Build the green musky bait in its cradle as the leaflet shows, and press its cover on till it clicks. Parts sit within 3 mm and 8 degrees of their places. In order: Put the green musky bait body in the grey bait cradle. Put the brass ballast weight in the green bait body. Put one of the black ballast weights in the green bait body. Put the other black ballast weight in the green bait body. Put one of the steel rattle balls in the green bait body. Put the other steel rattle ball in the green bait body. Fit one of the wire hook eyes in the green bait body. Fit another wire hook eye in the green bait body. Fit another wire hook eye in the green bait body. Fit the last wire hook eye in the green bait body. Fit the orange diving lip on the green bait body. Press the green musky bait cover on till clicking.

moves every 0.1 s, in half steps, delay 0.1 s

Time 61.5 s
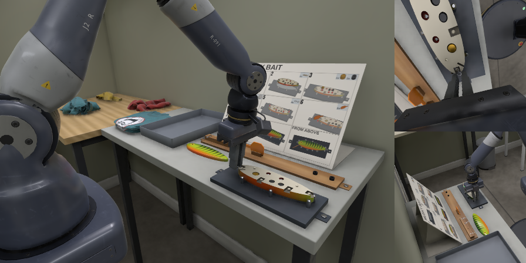C519 R522572393489599512423500436010e480448364

R500498500503500502500
hold
hold
R498500499500500500512
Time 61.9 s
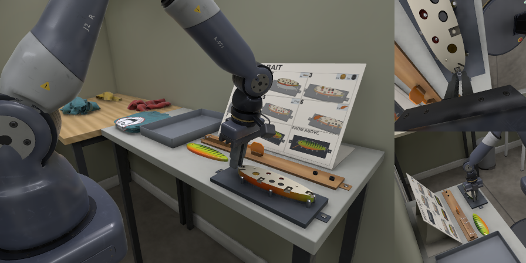C519 R522572394487598515423500436010e481448363

hold
hold
hold
R498492499
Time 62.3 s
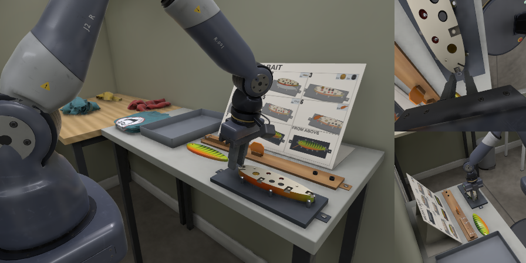C519 R522572394487598515423500436022e481448363

R498482499
R500474507498492499500
R502474526498476496500
R501480542496458495500
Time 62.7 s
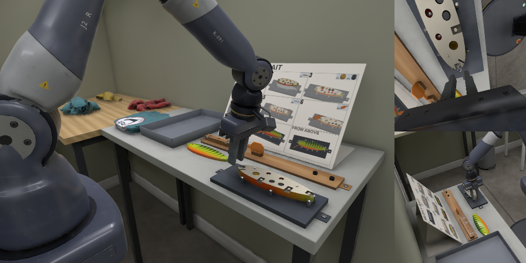C519 R522568395487598514426500432022e479447362

R503488550496440495500
R505492554496430492500
R506494549497428491500
R504496548498426492500
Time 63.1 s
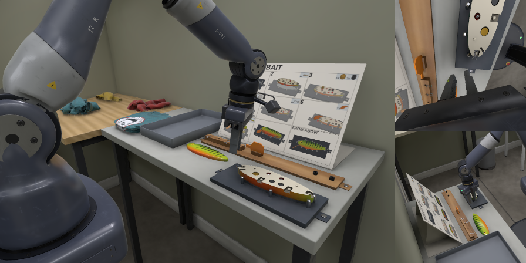C519 R523566406487599505464500407022e479449369

R505498547498426492500
R507502548499426490500
R506502549502424489500
R507504550504426491500
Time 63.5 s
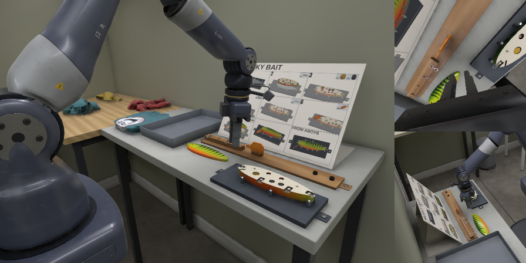C519 R525566416494600498519499402022e478452376

R508506553504432493500
R506510549504442493500
R503516543503456495500
R501518527502476497500
